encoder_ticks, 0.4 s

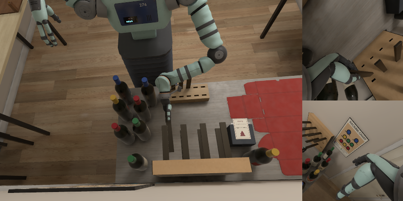R joints 11 143 31 106 157 -87 64, 329 -237 687, 0 0 -100, 100 0 0, 81, tips 13 -10 103, 18 89 104, 3 90 105. L joints 46 35 -79 102 12 -86 -57, 512 110 205, 99 1 16, -16 4 99, 5, tips 14 -28 105, 18 -45 106, 4 -46 105. Torso joints 404. Base. Camera 797 129 1140, -39 -10 -91, 2 99 -12
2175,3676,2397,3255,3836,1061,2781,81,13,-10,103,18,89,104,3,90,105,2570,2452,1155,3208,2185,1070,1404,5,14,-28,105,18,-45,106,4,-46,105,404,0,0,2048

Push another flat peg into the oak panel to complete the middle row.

2176,3676,2397,3256,3836,1061,2782,81,13,-10,103,18,89,104,3,90,105,2601,2390,1138,3082,2115,1129,1427,0,15,-34,104,18,-42,105,4,-45,105,404,0,0,2048
